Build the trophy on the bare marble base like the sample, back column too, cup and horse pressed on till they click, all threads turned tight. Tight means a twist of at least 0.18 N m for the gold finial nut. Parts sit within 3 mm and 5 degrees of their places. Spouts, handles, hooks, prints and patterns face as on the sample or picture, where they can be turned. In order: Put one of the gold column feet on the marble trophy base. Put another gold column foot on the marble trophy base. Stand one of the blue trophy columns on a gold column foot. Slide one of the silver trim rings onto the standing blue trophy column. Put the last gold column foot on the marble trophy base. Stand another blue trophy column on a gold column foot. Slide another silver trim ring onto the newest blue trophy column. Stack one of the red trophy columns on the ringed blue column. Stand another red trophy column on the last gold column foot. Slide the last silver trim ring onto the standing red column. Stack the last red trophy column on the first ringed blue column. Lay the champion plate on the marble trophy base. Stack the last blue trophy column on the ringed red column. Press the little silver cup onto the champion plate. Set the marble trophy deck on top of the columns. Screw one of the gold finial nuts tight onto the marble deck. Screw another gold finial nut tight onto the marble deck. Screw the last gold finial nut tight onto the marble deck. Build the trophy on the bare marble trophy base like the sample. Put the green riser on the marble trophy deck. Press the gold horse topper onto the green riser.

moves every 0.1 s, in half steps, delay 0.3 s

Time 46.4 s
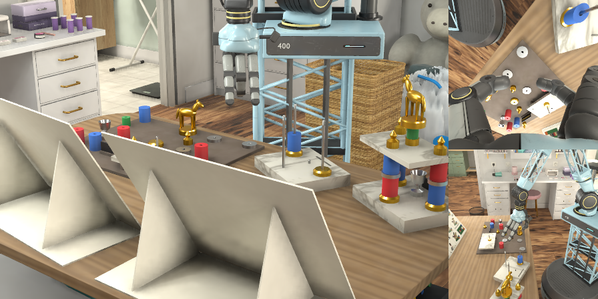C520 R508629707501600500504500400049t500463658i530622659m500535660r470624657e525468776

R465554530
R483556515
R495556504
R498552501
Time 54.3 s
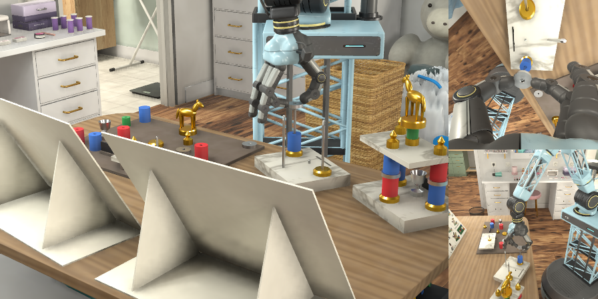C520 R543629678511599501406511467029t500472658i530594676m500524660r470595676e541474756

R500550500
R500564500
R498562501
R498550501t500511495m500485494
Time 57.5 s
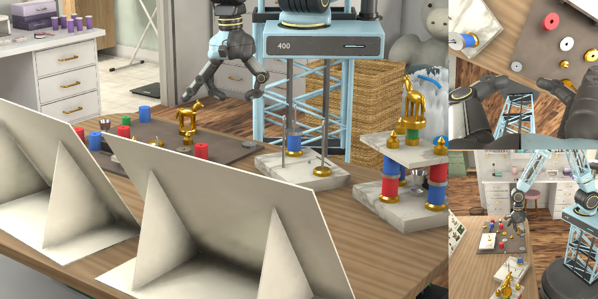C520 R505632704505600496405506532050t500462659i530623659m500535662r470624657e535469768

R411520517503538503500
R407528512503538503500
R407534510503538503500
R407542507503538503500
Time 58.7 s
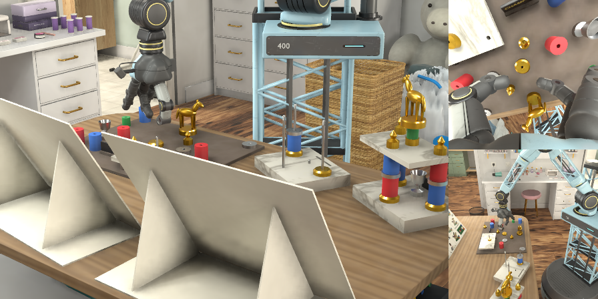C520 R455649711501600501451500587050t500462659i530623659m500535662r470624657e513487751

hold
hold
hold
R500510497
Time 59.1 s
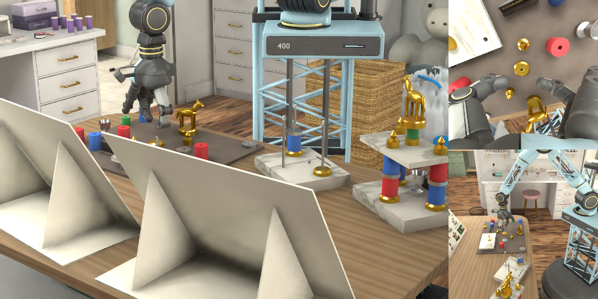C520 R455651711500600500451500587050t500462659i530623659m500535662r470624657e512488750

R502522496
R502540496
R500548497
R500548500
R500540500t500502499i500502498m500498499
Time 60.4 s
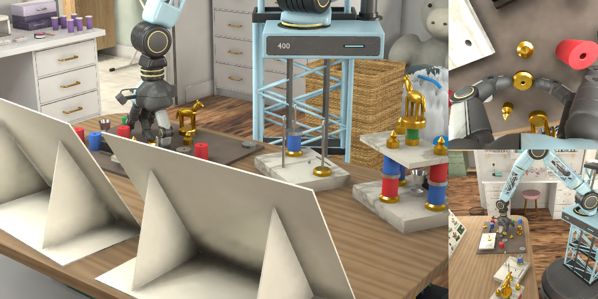C520 R455665710500600500451500587040t500467658i530622660m500530660r470624657e506496744

R500492500t500507496i500498502m500485493r500494505
R500482500t500511494i500494505m500480490r500493506
R500466500t500511495i500492506m500482492r500492506
R501458502t500513495i500492506m500482493r500492506e516474518
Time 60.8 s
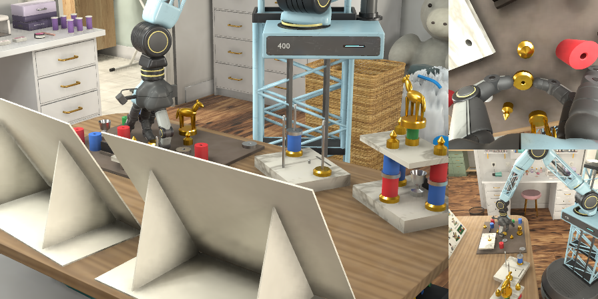C520 R455665710500600500451500587036t500470659i530622660m500528660r470624657e506496744

R500462500t500513494i500494504r500492506e515478517
R500474500i500498501r500492505e511486512
R499488498r500492505e505494506
Rr500492505
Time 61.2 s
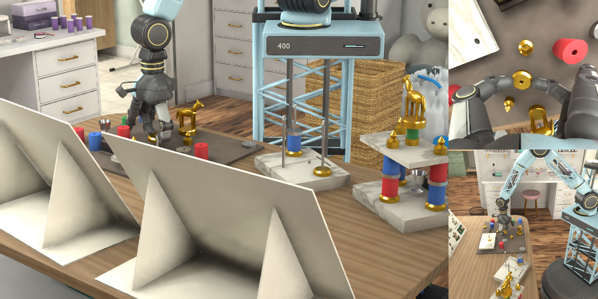C520 R455659710500600500451500587032t500470659i530611668m500525659r470615664e508493746

Ri500504497r500492505
Ri500504497r500492504
R500498500
R501486502m500483492r500495502
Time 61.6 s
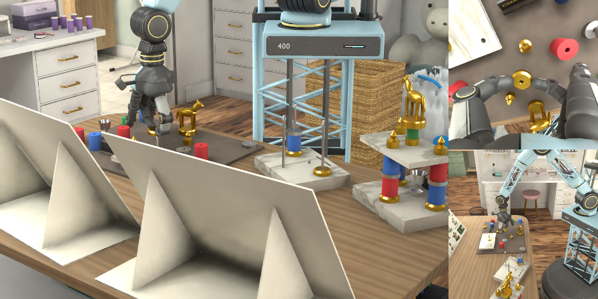C520 R455656710500600500451500587032t500470659i530604673m500525659r470605671e510491748

R500472500
R504458499
R509454495500496500500
R518466487500492500500
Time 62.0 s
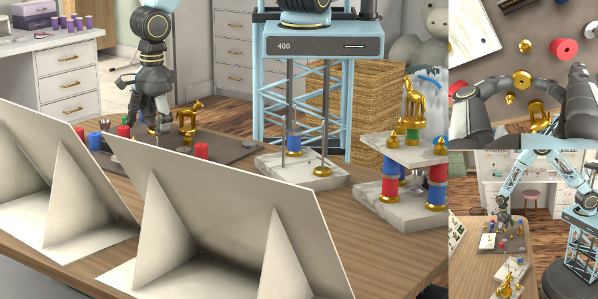C520 R455655710500600500451500587032t500470659i530602674m500525659r470597675e510490748

R531482478502486499500
R551484461502478499500
R570478449499468498500
R586472440499462498500
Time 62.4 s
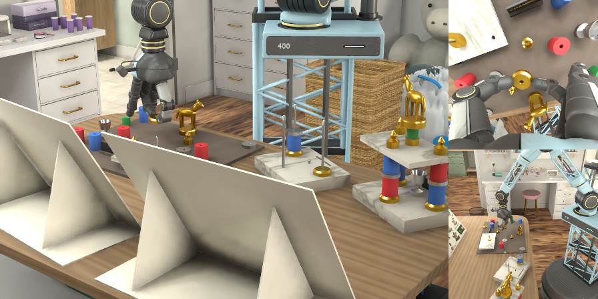C520 R457646709500600500448500586032t500470659i530602674m500525659r470596676e515485752

R589470438499460498500
R591470434499460498500
R589470435497460497500e531486505
R589470435499460496500e527488503
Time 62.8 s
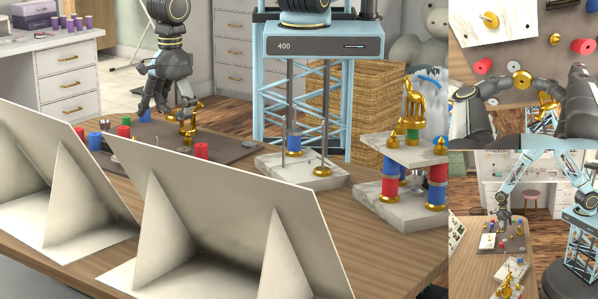C520 R470642699501600500432500573032t500470659i530602674m500525659r470596676e522483751

R589470435500460497500e527492500
R592470432500460497500e529494496
R592468435499460496500
R589468435497460497500
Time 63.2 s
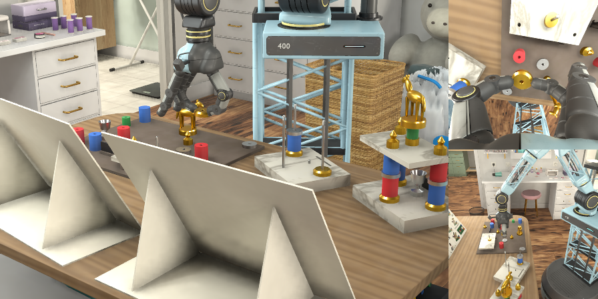C520 R489636686502600500414502551032t500470659i530602674m500525659r470596676e530480752

R589470435497460497500
R591470434500460497500t500514492m500483493r500499501
R588470436500460497500
R580474443500464497500
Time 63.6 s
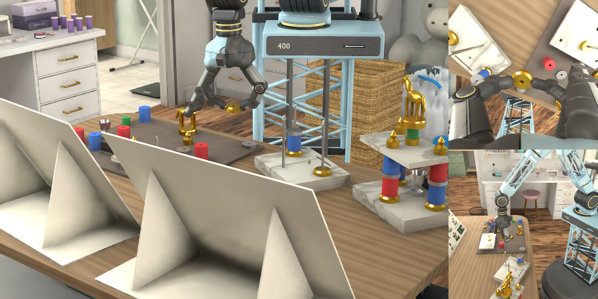C520 R508630673504600500403504524032t500470659i530602674m500525659r470596676e536479751

R570480452500470497500
R549494465500478497500
R531506475500486497500
R514516488499494498500
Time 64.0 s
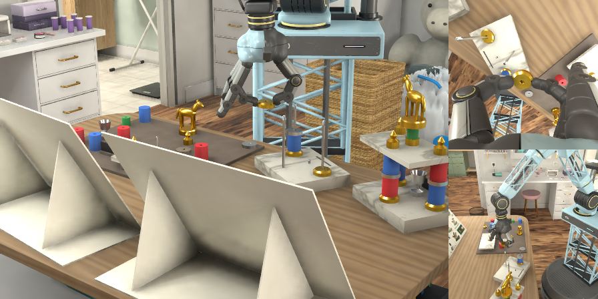C520 R527623660505600501400505496032t500470658i530602674m500525660r470595676e541480747

R505520496499498498500
R501516502
hold
hold
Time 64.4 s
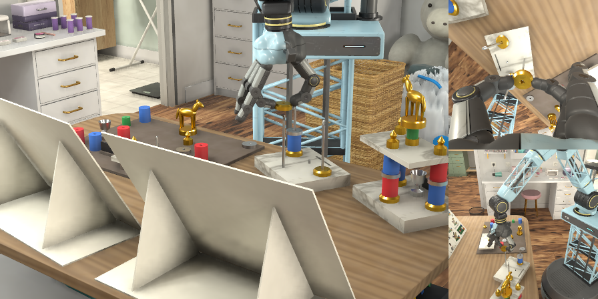C520 R534624655506600502401506484032t500470658i530602674m500525660r470595677e543482744

hold
hold
R501502502500500503500
R503504503500500506500
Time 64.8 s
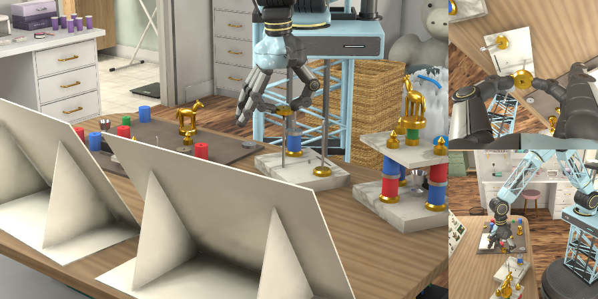C520 R535626655506600502402507484032t500470658i530602674m500525660r470595677e542483743

R504508505500500506500
R501512504500498506500
R498514501
R500512500
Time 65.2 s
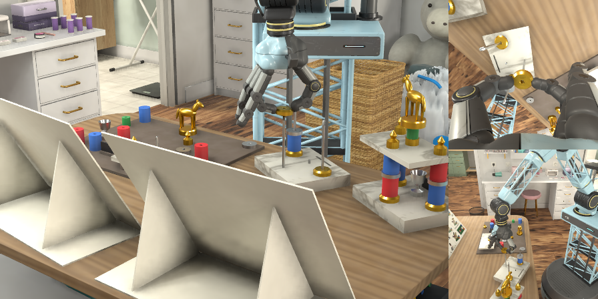C520 R535627655504600502401504484032t500470658i530602674m500525660r470595677e543483743

R500506500
hold
hold
R500512500
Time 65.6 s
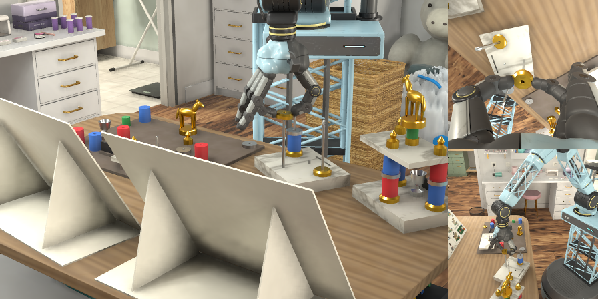C520 R535629656502600502401503483032t500470658i530602674m500525660r470595677e545483742

R500528500
R500542500508500501500
R500548497517500504500
R502552496527500506500
R502554496534500508500
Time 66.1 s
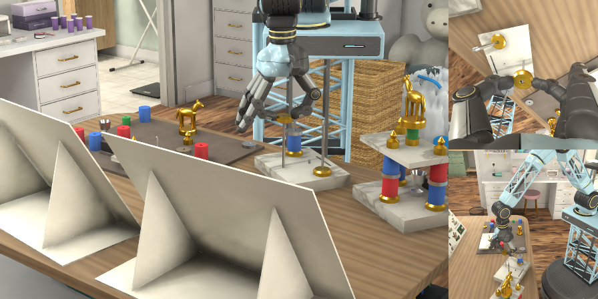C520 R535632656502600502401503483032t500470658i530602674m500525660r470595677e544485740

R502554496539500508500e512584420
R500556494539500508500
R502552496535500506500
R502546496529500506500
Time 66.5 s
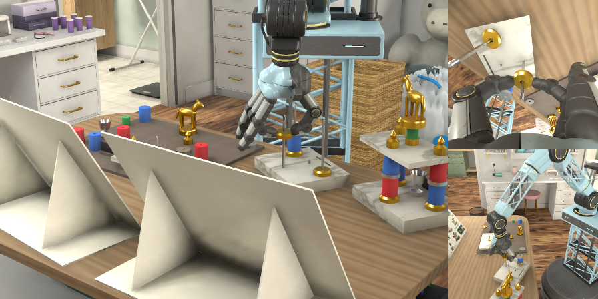C520 R535642656499598519401502484032t500471658i530602674m500526660r470595677e547495728

R500546497520500504500
R500546497511500501500t500510495i500505497m500486494
R500536497t500503498i500502499m500495498
R502526499t500499500i500501500m500500501
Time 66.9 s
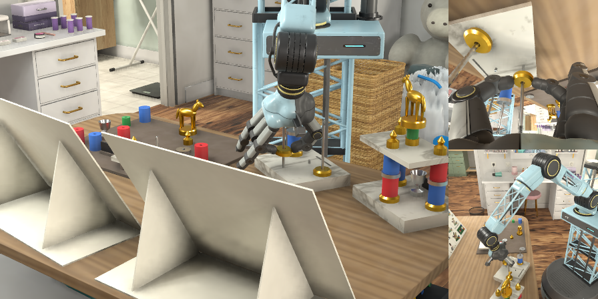C520 R535651656494591540401501484032t500471658i530602674m500526660r470595677e549513714

Ri500499500m500501500
R500502500t500499500
Rt500498500i500498502m500502500
Rt500496500i500501500m500504500r500505497
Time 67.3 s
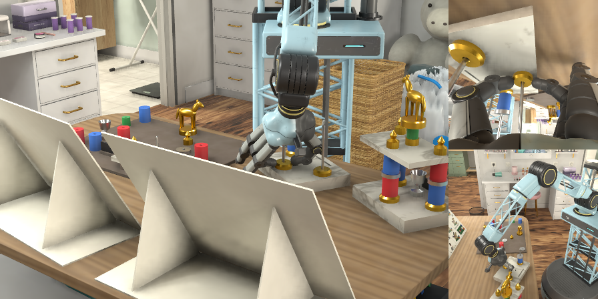C520 R535659655493588547401501484032t500470658i530603674m500526660r470595677e549521710

Rt500492501i500509495m500508500r500513493
R500498500t500492502i500514491m500508501r500517490
Rt500496501i500517487r500516490
Rt500499501i500512491r500515489
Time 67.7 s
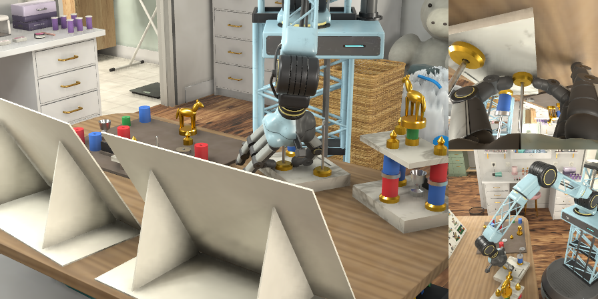C520 R535659655493588547401501484036t500468657i530601674m500528661r470596676e549521710

R500498500i500509493r500512491
R500488500i500509492m500499500r500509493
R500474500i500505496
R498462501493500501500i500505496
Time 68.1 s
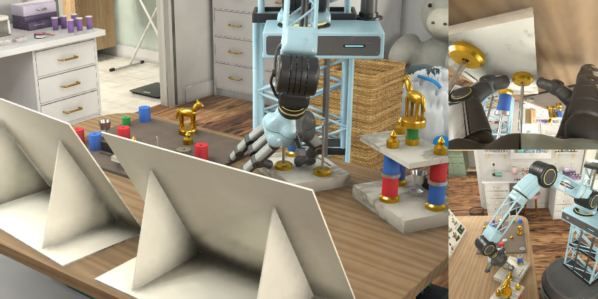C520 R535659655493588547401501484050t500462659i530616665m500536661r470615664e549521710

R500454503485500498500r500501499
R500450506475500496500
R498448504466500495500i500502498
R498448504462500493500
